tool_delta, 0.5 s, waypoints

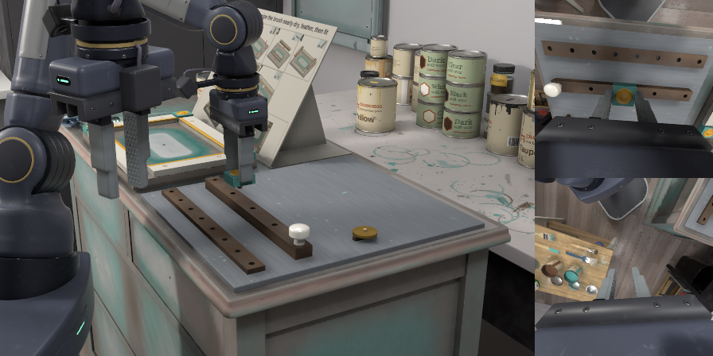R -141 243 657, -1 100 0, 62 0 78, 26. L -48 383 1076, 1 100 0, -46 1 89, 37. Base. Camera 480, 0 35 94, 100 1 0

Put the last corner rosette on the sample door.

R500500500 L556690499499500500463 B500500500
